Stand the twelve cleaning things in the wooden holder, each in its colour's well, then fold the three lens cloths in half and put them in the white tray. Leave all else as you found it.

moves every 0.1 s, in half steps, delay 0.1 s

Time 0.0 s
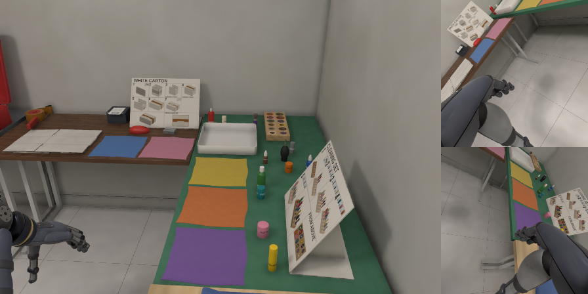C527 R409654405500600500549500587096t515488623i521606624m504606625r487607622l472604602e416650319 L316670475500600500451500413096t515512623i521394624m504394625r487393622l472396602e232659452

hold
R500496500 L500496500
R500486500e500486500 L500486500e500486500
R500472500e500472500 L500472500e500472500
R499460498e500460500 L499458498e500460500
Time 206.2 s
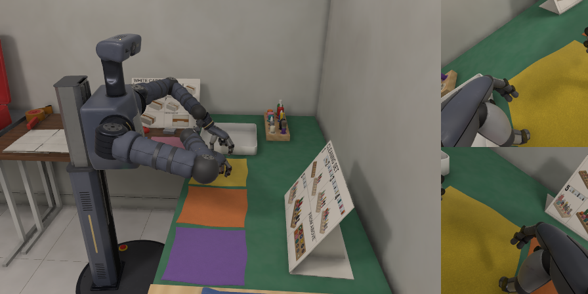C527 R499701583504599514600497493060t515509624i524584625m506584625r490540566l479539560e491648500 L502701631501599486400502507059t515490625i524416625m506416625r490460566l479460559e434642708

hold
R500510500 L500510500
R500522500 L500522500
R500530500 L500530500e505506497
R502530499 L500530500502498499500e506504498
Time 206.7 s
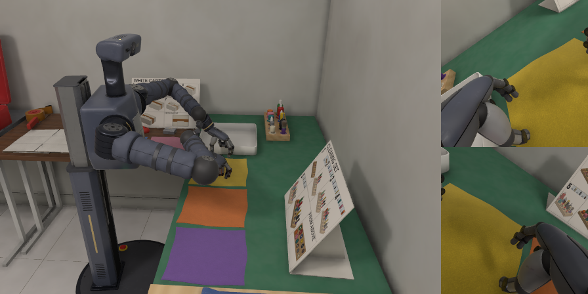C527 R499704583504599514600497493060t515509624i524584625m506584625r490540566l479539560e491649500 L502704631501599486400502507059t515490625i524416625m506416625r490460566l479460559e435643708

R500526500 L500526500
R500518500 L500520500
R500510500 L500510500
hold
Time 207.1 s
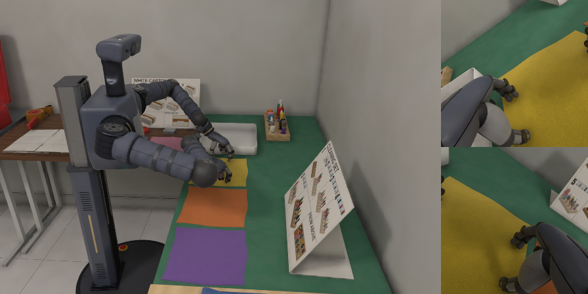C527 R499709583504599514600497493060t515509624i524584625m507584625r490540566l479539560e490652500 L502709631502599486400503506060t515491625i524416625m506416625r490460566l479460559e436644707

hold
Lt499501500
Rt500505500i500496500m500496500 Lt500495500i500504500m500504500
Rt500506500i500495500m500495500 Li500505500m500505500
Ri500495500m500495500 Li500505500m500505500
R500502500t500505500i500495500m500495500 Li500505500m500505500
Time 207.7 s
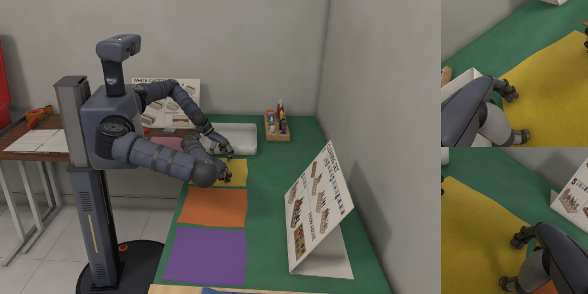C527 R499709583504599514600497493055t515512624i524581625m507582625r490540566l479539560e490652500 L502709631502599486400503506056t515490625i524419625m506419625r490460566l479460559e436644707

Rt500504500i500495500m500495500 Li500505500m500505500
Rt500504500i500495500m500495500 Li500505500m500505500
Rt500504500i500495500m500495500 Lt500500499i500505500m500505500
Rt500504500i500495500m500494500 Li500505500m500505500
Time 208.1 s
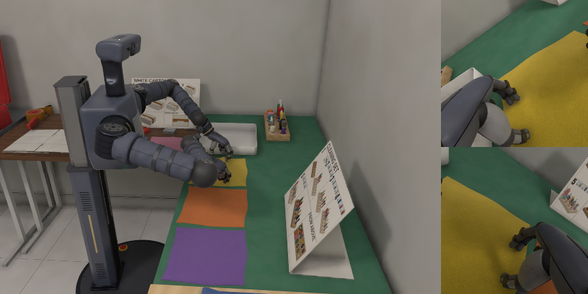C527 R499709583504599514600497493046t515516625i524575625m507578626r490540566l479539560e490652500 L502709631502599486400502506049t515489625i524425625m506424625r490460566l479460559e436644707

Rt500505500i500495500 Li500505500m500505500
Ri500495500m499494500 Li500505500m500505500
Rt500505500i500495500m499499500 Lt500500501i500505500m500506500
Rt499505500i500495500 Li500505500
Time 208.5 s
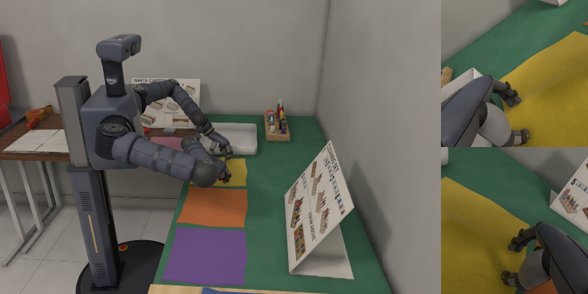C527 R499709583504599514600497493037t516520625i524569625m507576626r490540566l479539560e490652500 L503709631502599486400503506045t515489624i524431625m507428626r490460566l479460559e436644707

Rt499505500i500495500m500499499 Li500505500m500506499
Rt500505500i500495500 Li500505500m500507499
Rt500505500i500495500 Li500505500m500506500
Rt500506500i500494500m500499500 Li500505500m500505500
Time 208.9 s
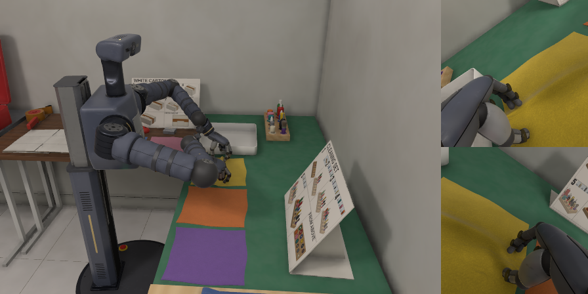C527 R499709583504599514600497493030t515524625i524563626m507576625r490540566l479539560e490652500 L502709631502599486400503506038t515488625i524437625m507434625r490460566l479460559e436644707

Rt500507500i500494500 L500504500i500506500m499505500
Rt500507499i500494500 Li500506500m499506500
Rt500504499i500494500 Li499507500m500506500
R503502501500500500500i500494500 Li499507499m500502499
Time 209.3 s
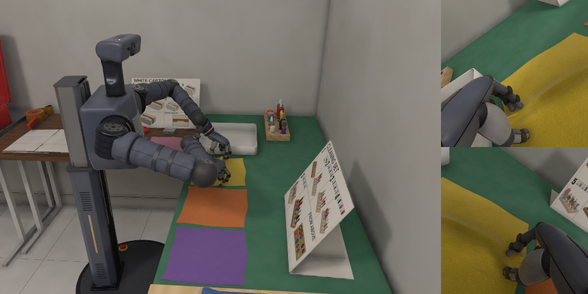C527 R499709583504599514600497493023t515528625i524556626m507576625r490540566l479539560e490652500 L503709631502599486400503506034t515489625i524443626m506438626r490460566l479460559e436645707

R502502499i500493499 Li500507499
Rt500503499i499497499m500499500 Li500506499
Rt501513497i498494498m500494499r500500498l500500498 Lt500489499i499502499m500504499
Rt502523492i497491496m499489497r500500497l501500497 Lt501478497i497506497m499509497r500499498l500500498
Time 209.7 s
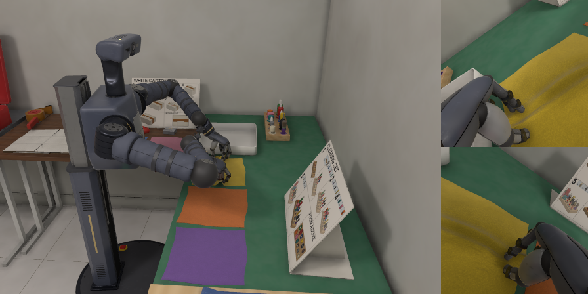C527 R499709583504599514600497493017t516529625i524549625m507575625r490540566l479539560e490652500 L503709631502599486400503506028t515488625i524451625m506440625r490460566l479460559e436645707

Rt503528489i497490495m499486496r500500497 Lt502467493i497510495m499515494r500500497
Rt502525490i496488495m499490497r500500497l501501497 Lt502469491i497510495m499515493l500500497
Rm500494498r500500497 Lt502476492m499512495r500500497
Ri495489495m500496499r500500497l500500498 Lt502476492m499508498r500500497l501500498
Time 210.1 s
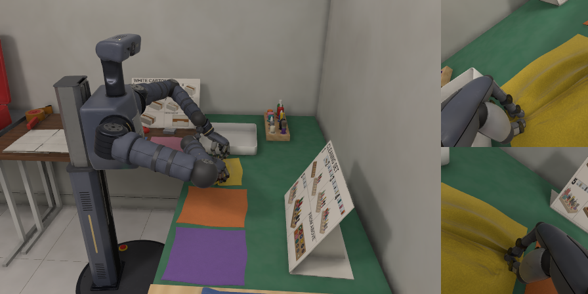C527 R499709583504599514600497493000t514547619i524546624m506562622r490540563l479539557e490652500 L502709631502599486400503506002t516473623i522459622m506452621r490460564l479460557e436645707

Rt504514494m500494499r500500497l500500498 Lt502475492m500507499r500500497l501499498
Rl500500498 Lt502474491m501506498r500500497l500499498
Rr500501497l500501498 Lt502473491m500507497r500500497l500500498
Rt504515493m500493498l500501498 Lm499508496l500500498
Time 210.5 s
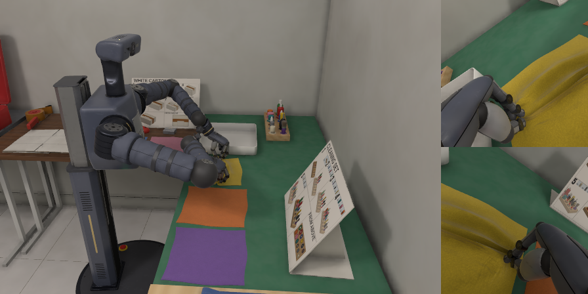C527 R499709583504599514600497493000t514548620i524543623m506562623r490540559l479540554e490652500 L502709631502599486400503506000t516471623i522458622m505457621r491460560l479460554e436645707

Rl500501498 Lm500507497r499499498l500499498
Rr500501499 Lt502473490l500499498
R501500502l500501499 L500500500t502472490m499508496
R500490500r499501499 L500492500r500499499l500499499
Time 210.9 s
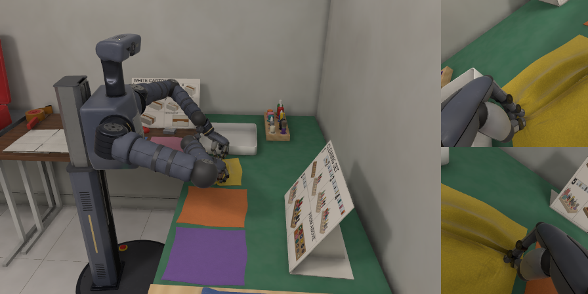C527 R499709583504599514600497493000t514548620i524543623m506562623r490541557l478541552e490652500 L502709631502599486400503506000t517471624i523458623m506458622r490460557l479459552e436644707

R500478500r499501499 L502480499
R498464501t504516492 L502466499r500498499
R498454501r500501499 L502454499
R497452499 L503450501
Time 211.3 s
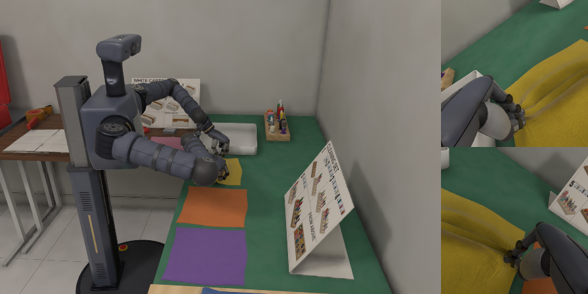C527 R499705583504599514600497493000t514548620i524543623m506562623r490542556l478542551e491650500 L503705631502599486400503506000t516470624i523458623m505458622r490458556l478458551e436643707

R498452501 L504450499
R498452501 L504452499
R498450501 L504450499
R497450499 L504450499
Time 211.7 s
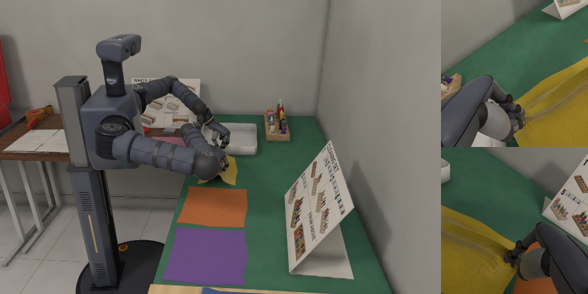C527 R499694583504599514600497493000t514549620i524543623m506562623r490543556l478542551e492644500 L503694631502599486400503506000t516470624i523458623m505458622r490458556l478458551e435640708

R497450502 L503450498
R497452502 L503452498498502501500
R498452501e504456502 L504450499
R498452501e503446501 L503450501500500500500e503478501
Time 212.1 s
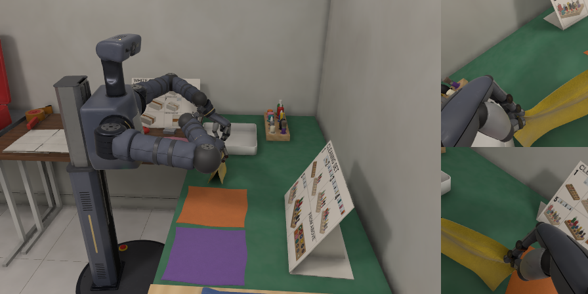C527 R498684584504599514600497493000t514549620i524543623m506562623r490543556l478542551e493638501 L504684630502599486400503507000t516470624i523458623m505458622r490458556l478458551e436636708

R498450501 L502452499e504476499
R497450499e500480500 L503452498e506478498
R497456499e497456499 L504458499
R498466501e496444501 L504466499
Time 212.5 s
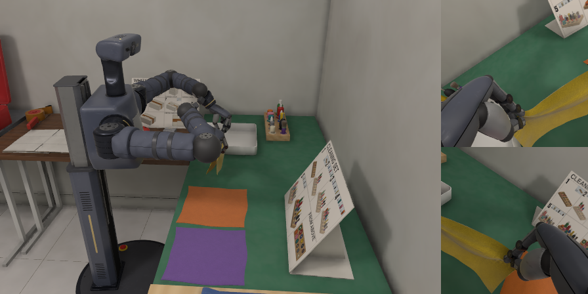C527 R498673584504599514600497493000t514549620i524543623m506562623r490543556l478542551e493629501 L505673630502599486400503507000t516470624i523458623m505458622r490457556l478458551e436632708

R500476500e496460501 L500474500
R500488500 L500486500
hold
hold
